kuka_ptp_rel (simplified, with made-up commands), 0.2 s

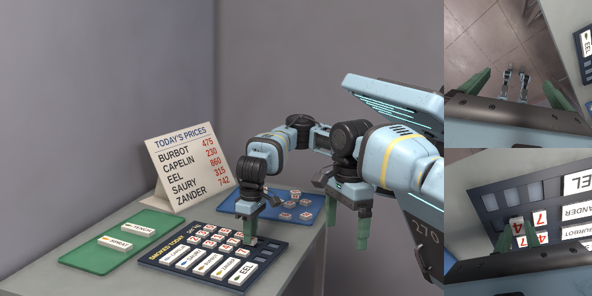R joints -45 114 68 110 94 -82 91, 467 -360 51, 0 0 -100, 74 67 0, 27. L joints 145 23 -89 102 -63 96 -100, 428 62 249, 0 0 -100, 0 -100 0, 110. Torso joints 393. Base. Camera 1025 956 741, -32 -90 -28, -94 33 0

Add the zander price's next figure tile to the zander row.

R: PTP_REL {A1 -0.56, A2 0.26, A3 -0.44, A4 -0.06, A5 -0.47, A6 0.86, A7 0.21}
R: GRIP(21.0)
